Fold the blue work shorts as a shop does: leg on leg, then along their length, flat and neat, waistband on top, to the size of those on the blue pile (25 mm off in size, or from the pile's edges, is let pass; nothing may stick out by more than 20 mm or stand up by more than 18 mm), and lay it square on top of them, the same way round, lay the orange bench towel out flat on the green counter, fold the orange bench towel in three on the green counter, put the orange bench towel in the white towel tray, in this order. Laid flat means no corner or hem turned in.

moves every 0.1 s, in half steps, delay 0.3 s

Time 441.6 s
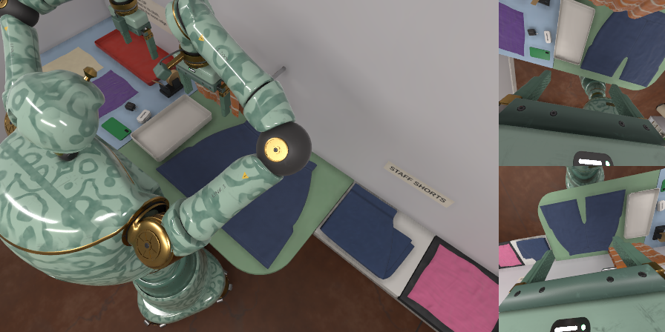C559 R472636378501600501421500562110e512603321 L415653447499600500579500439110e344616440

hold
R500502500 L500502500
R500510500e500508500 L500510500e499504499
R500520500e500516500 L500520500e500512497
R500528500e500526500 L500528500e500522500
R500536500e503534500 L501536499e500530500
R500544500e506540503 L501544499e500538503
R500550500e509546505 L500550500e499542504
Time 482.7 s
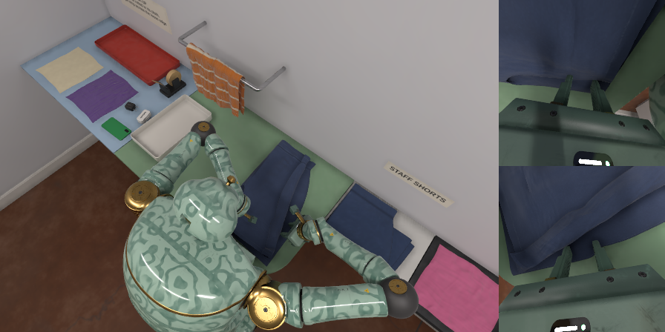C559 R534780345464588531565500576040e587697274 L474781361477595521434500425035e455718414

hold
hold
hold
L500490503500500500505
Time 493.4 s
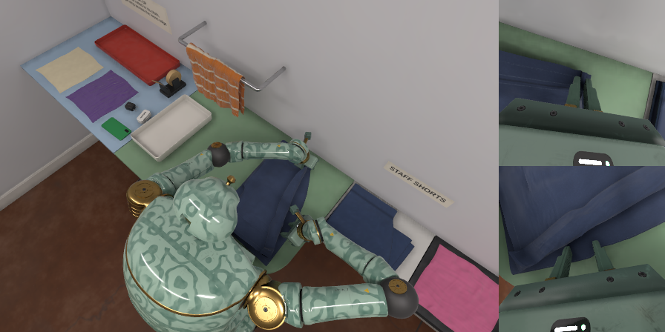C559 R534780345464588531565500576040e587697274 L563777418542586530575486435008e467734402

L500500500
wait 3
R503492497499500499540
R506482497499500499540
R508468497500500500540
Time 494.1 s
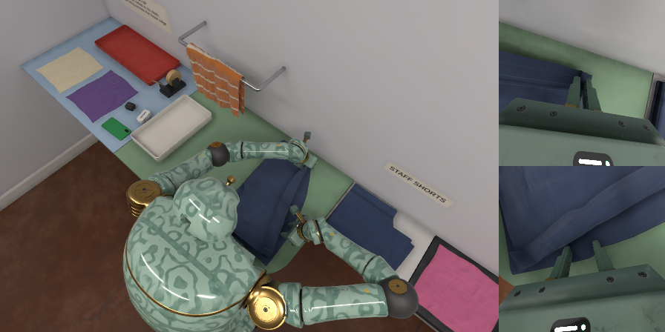C559 R534780345464588531565500576040e587697274 L563777418542586530575486435008e467734402

R513456495500500500520
R515448492
R517442491
R519438491
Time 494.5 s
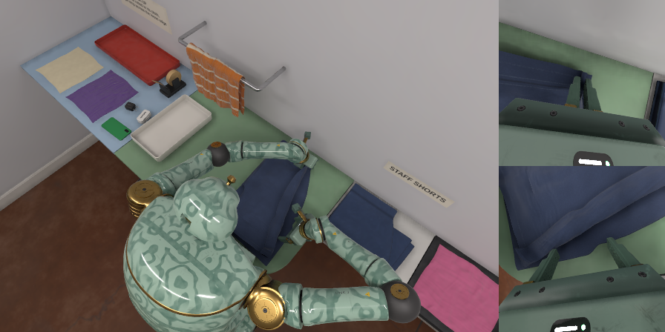C559 R536774344465588531566500575101e587694270 L563777418542586529575486435008e467734402

R518438492
R517446494
R514454494499500499500
R511464497
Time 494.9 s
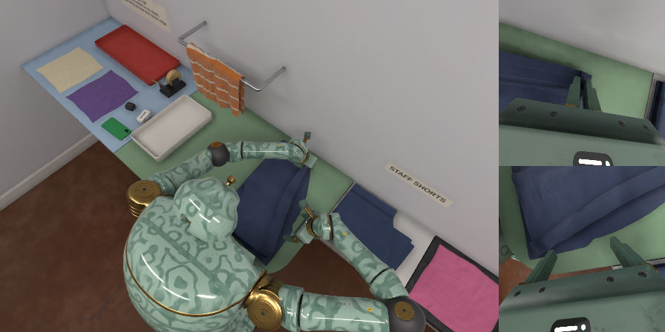C559 R540761342465588531566500575101e585691261 L563777418542586529575486435008e467734402

R507474498
hold
R500496497
hold
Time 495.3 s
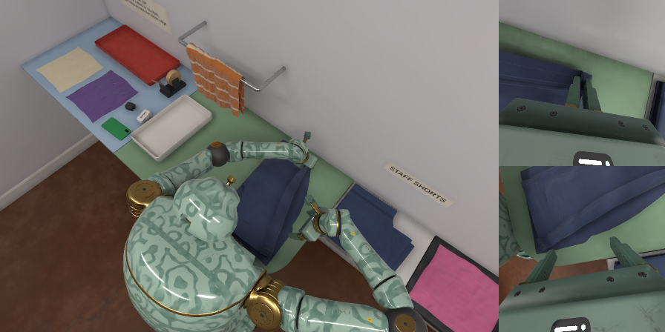C559 R543752342465589530566500575101e583689257 L563777418542586529575486435008e467734402

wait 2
R501500499
R506498497500504500500
R514496494499506499500
R521496489500508497500
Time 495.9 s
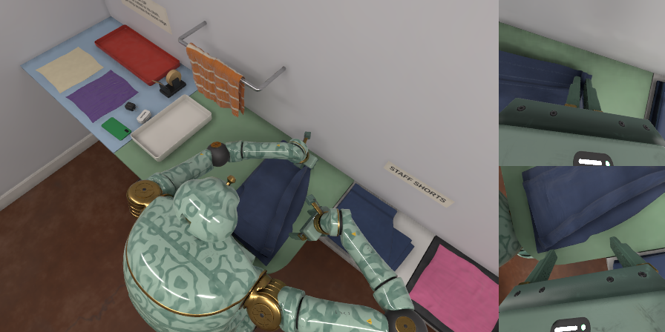C559 R543752341465589530566500575101e583689257 L563777418542586529575486435008e467734402

R528496485500512497500
R533496481500514497500e493508464
R536494478499516499500e490504461
R537494477500518500500e489514455
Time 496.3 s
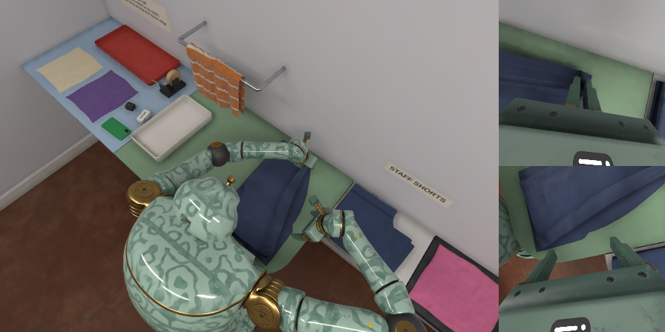C559 R547752340468589532570500572101e583690252 L563777418542586529575486435008e467734402

R537496474501520501500e488522454
R534496471500520503500e488528454
R531498472502520504500e487534455
R526500475502520507500e488544457
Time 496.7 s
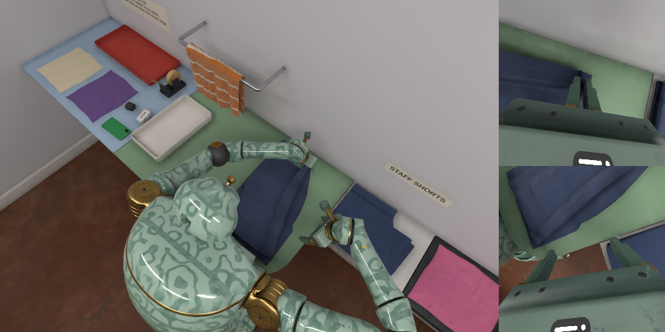C559 R555751335472589536578500562101e580694242 L563777418542586529575486435008e467734402

R517504478502518510500e490552464
R509506484503514511500e489558471
R500508492505512513500e495564482
R487510499505508515500e495570493
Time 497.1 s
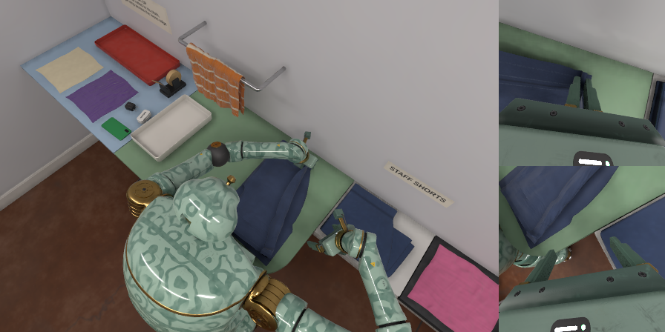C559 R561751329473587542587503550101e578704233 L563777418542586529575486435008e467734402

R478510507504502517500e500570506
R468508517504498517500e507574522
R457502526503492514500e513570539
R449502532502486513500e518564552
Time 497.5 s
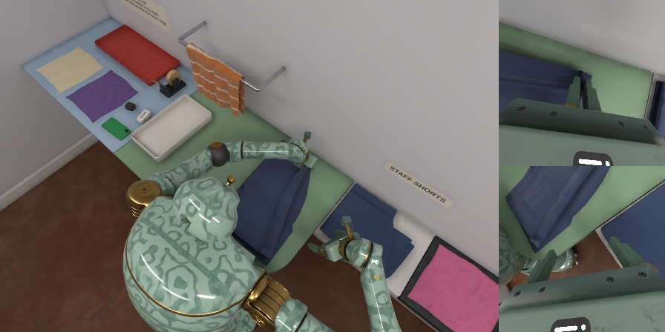C559 R560753328467582547589511543101e577719231 L563778418542586529575486435008e467734402

R444498538503482508500e519556566
R437494540503480506500e519546577
R434490537500476503500e520532588
R432488533497472497500e521516592
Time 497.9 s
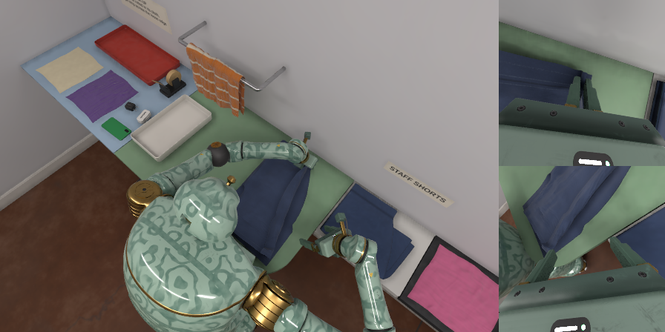C559 R551754334455577545584519550101e580733242 L563778418542586530575486435008e467734402

R432490530497472492500e520500597
R435490524495472487500e517488597
R440490518495472482500e513476596
R448492512495474479500e507464590
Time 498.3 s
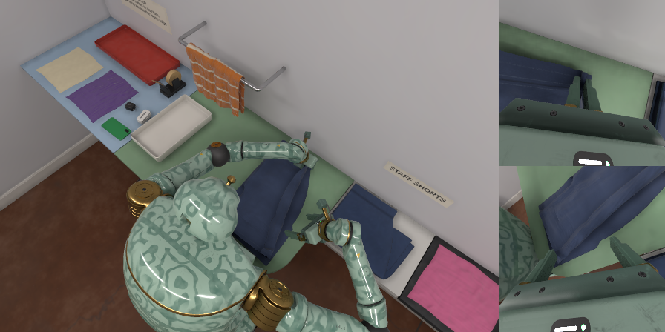C559 R536752343447578535573520565101e585737262 L563777418542586530575486435008e467734402

R455496508493476475500e504456585
R463498505493478475500e499450578
R473500503493482472500e496448570
R482502499493484472500e493446561
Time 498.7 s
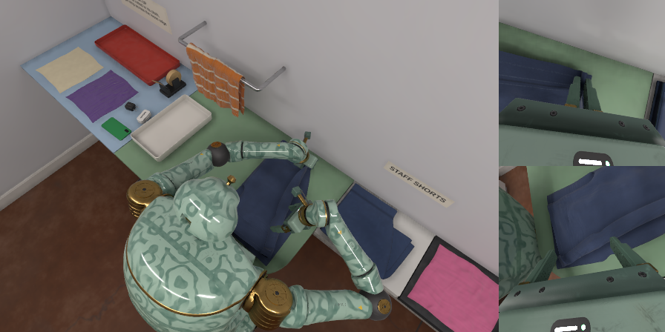C559 R523751347454586521561514578101e587730282 L563777418542586530575486435008e467734402

R486502498494486473500e490446553
R491502498496490475500e488448543
R497502497496492475500e488452537
R500500497498494479500
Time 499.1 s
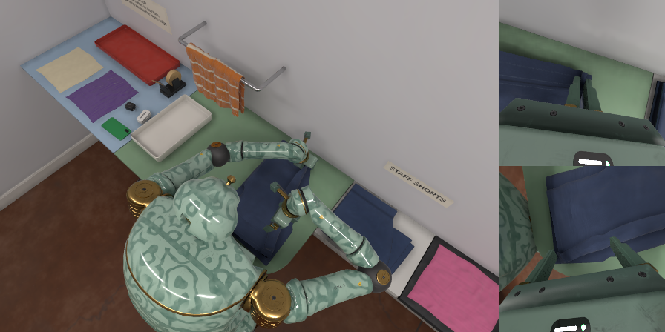C559 R518751347471595511551506586101e585719296 L563777418542586530575486435008e467734402

R501500499498496482500
R503500500499496486500e494474516
R501500499498498490500
hold
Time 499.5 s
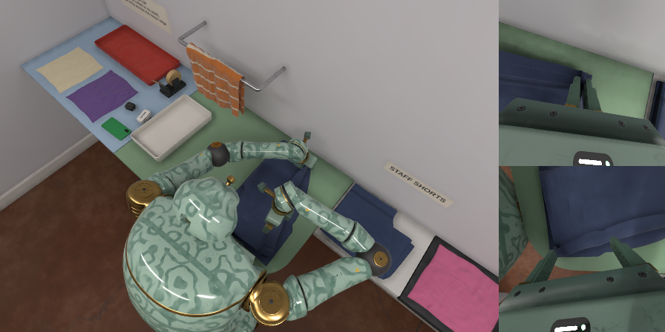C559 R517752347487599507547500588101e583710303 L563777418542586529575486435008e467734402

hold
R499502499500498500500
R494506497
R490512499499498499500
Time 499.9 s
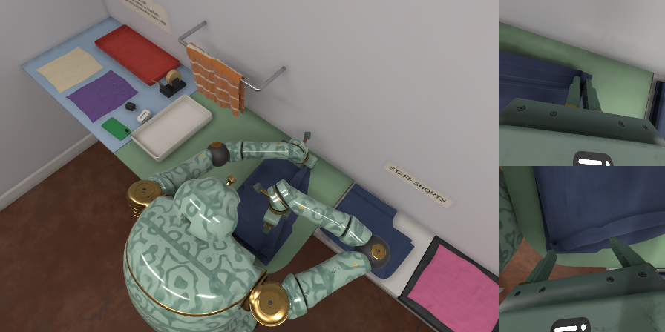C559 R518752347494600506546498589101e582707305 L563777418542586529575486435008e467734402

R487518499
R486522501500496497500
R484524499498496496500
R486526498497496497500
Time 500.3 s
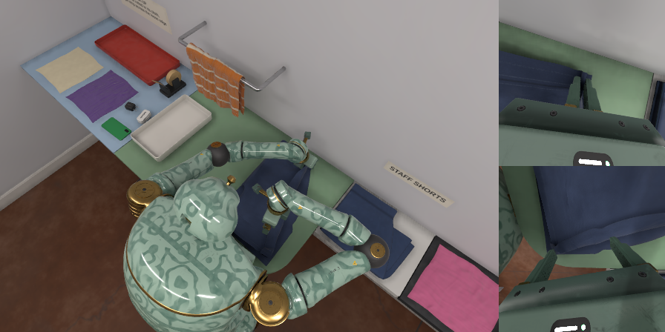C559 R516754347494600505545498589101e581709307 L563777418542586530575486435008e467734402

R487526499499496499500
R489526498499496499500
R490526499498496496500
R490526499
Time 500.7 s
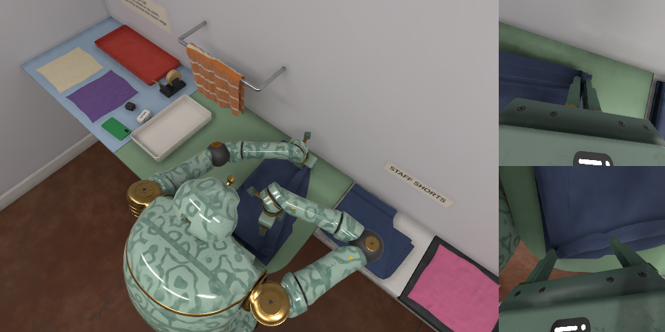C559 R513760347496600503542499591101e579711311 L563777418542586529575486435008e467734402

R492526500499496499500
R494528497497496497500
R496528499497496497500
R497528497
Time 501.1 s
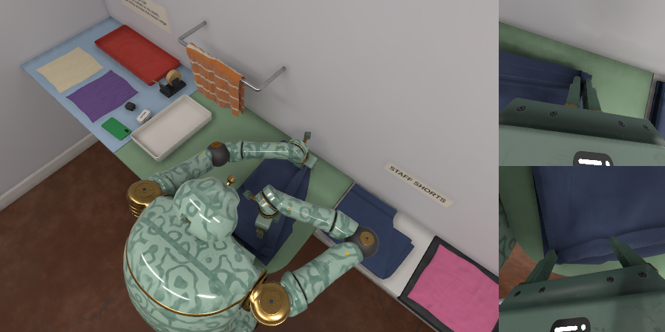C559 R511766347498600502540499592101e578714314 L563777418542586529575486435008e467734402

R497530497
R497532497501500499500
R499534499
R500530497
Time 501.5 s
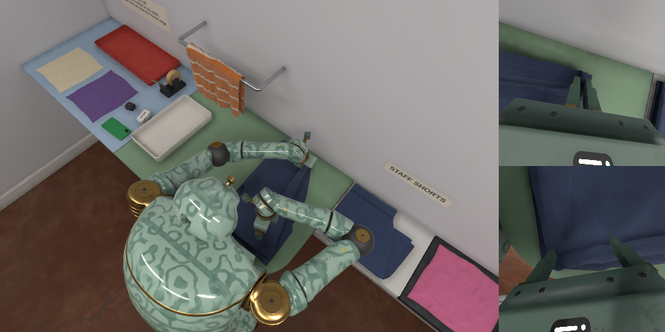C559 R511772347499600500537500593101e577717315 L563777418542586529575486435008e467734402

R503520497500500500500
R506510497 L499498499504500504500
R510502495 L499496499509500505500
R517500491 L500494500512500508500
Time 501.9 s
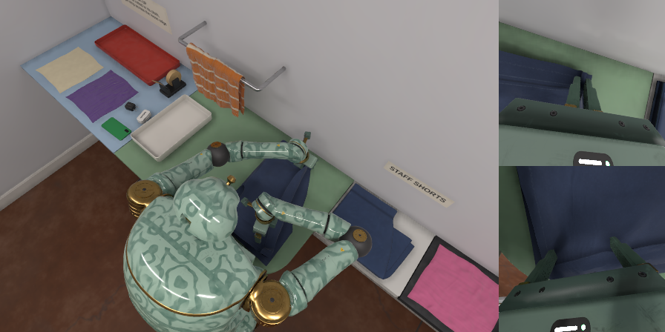C559 R511779346500600500537500593101e576721315 L563777418542586529575486435008e467734402

R525500487 L500494500510500509500
R532498486 L500494497510500509500
R533498484 L500492497510500509500
R533500484 L500492500510500509500
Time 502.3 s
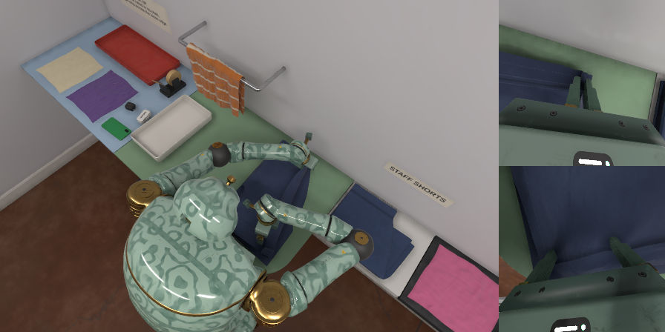C559 R514780345500600500537500593101e579720311 L563777418538586535575494434009e470733400

R532500486 L500494497510500509500
R529498489 L500494497513500509500
R528498490 L501494499512500508500
R526500489 L500494500512500508500
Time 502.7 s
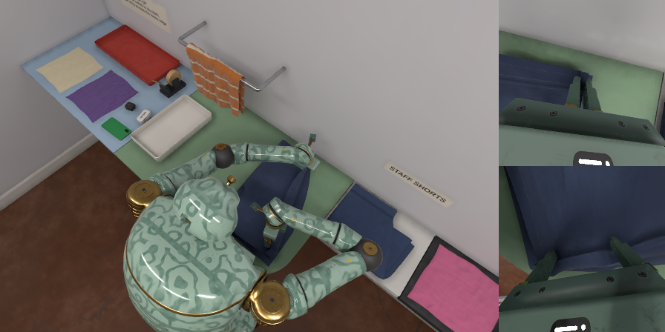C559 R521780342500600500537500593101e583719302 L563776418532585541575504434009e473731397

R526500489 L500496497512500508500
R528498487 L500496497512500508500
R525498487 L500494497512500508500
R524498489 L501494499510500507500
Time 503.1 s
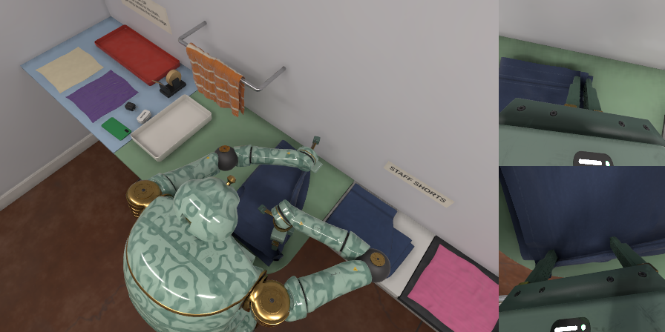C559 R527780340500600500537500593101e586718295 L563774418527583549574515435009e476730394

R521498492 L501496499509500505500
R515498495500500500500 L500498497506500505500
R510498495 L499498499504500504500
hold
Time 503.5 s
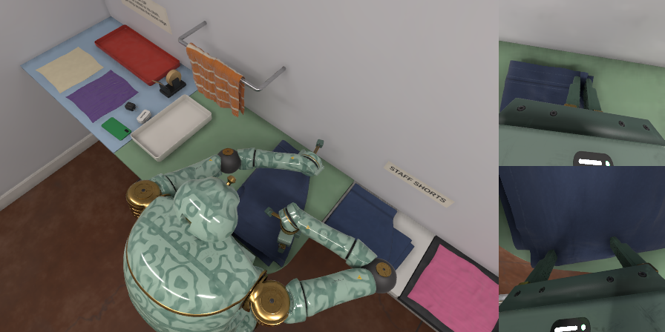C559 R533780337500600500537500593101e588717289 L564774417522580556573524436009e479729391

hold
hold
R500492497498502496490
R501486496498504493490
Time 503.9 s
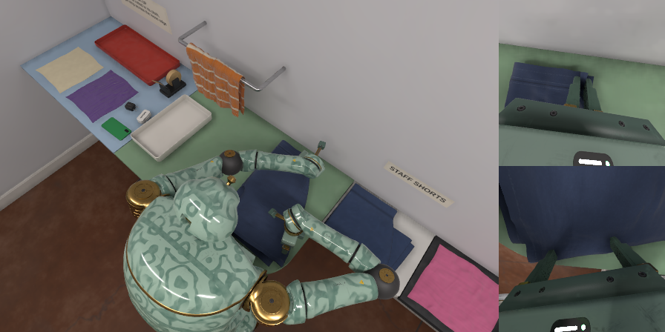C559 R535780336500600500537500593101e588717287 L564774417520579558573527437009e480729390

R500478492495506490490
R499474489494508486460
R498480485492510482460
R498490479489512479488
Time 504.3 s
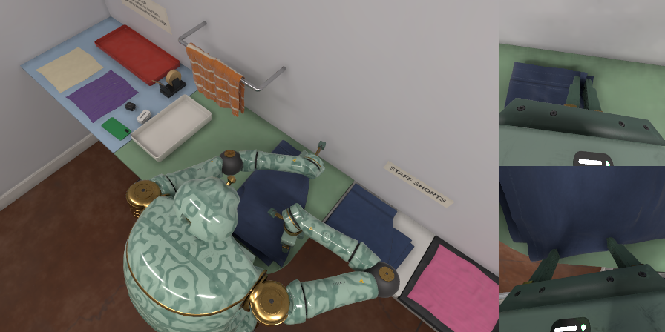C559 R535778336503600499539500592084e587714289 L564774417521579558573527437009e480729390

R496496472488512481500
R494498468489514482500
R493498464489514482500
R490500464488514481500
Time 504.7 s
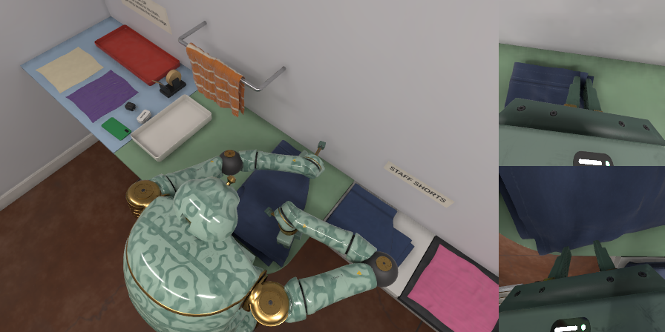C559 R535774332516598492546500589043e585710297 L564774417521579558573527437009e480729390

R490500466488514481500
R490502469488514484500
R490512475490510488500
R489522482492508490500
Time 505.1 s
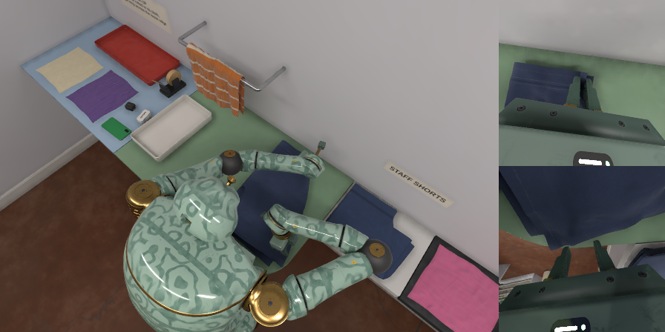C559 R533775325528594481556500583043e582709306 L564774417521579558573527437009e480729390

R492522488
R494518492497502497500
R496510496499502499500
R497502497
